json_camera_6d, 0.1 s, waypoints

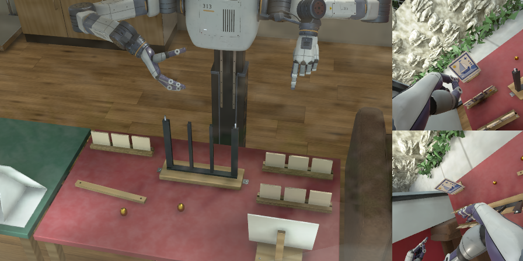R -46 -201 1656, 100 3 -2, -3 100 5, 96, tips 15 -12 123, 21 106 124, 4 106 125, -13 107 122, -28 104 102. L 340 -178 1700, 3 77 64, 22 -63 74, 0, tips 33 -78 95, 28 -106 124, 5 -40 64, -10 -37 59, -22 -37 54. Base. Camera 1419, -4 -77 -64
{"right": {"position": [-0.046, -0.201, 1.656], "rotation": [-0.024, 0.051, -0.998, -0.030, 0.998, 0.052], "gripper": 0.096, "thumb": [0.015, -0.012, 0.123], "index": [0.021, 0.106, 0.124], "middle": [0.004, 0.106, 0.125], "ring": [-0.013, 0.107, 0.122], "little": [-0.028, 0.104, 0.102]}, "left": {"position": [0.340, -0.178, 1.700], "rotation": [-0.975, -0.116, 0.191, 0.221, -0.630, 0.744], "gripper": 0.000, "thumb": [0.033, -0.078, 0.095], "index": [0.028, -0.106, 0.124], "middle": [0.005, -0.040, 0.064], "ring": [-0.010, -0.037, 0.059], "little": [-0.022, -0.037, 0.054]}, "base": [0.000, 0.000, 0.000]}

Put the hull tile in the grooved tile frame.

{"right": {"position": [-0.093, -0.231, 1.614], "rotation": [-0.500, 0.501, -0.706, 0.380, 0.860, 0.341], "gripper": 0.096, "thumb": [0.015, -0.012, 0.123], "index": [0.021, 0.106, 0.124], "middle": [0.004, 0.106, 0.125], "ring": [-0.013, 0.107, 0.122], "little": [-0.028, 0.104, 0.102]}, "left": {"position": [0.341, -0.178, 1.701], "rotation": [-0.975, -0.115, 0.192, 0.221, -0.631, 0.744], "gripper": 0.000, "thumb": [0.033, -0.078, 0.094], "index": [0.028, -0.110, 0.122], "middle": [0.005, -0.041, 0.064], "ring": [-0.010, -0.038, 0.059], "little": [-0.022, -0.037, 0.056]}, "base": [0.000, 0.000, 0.000]}
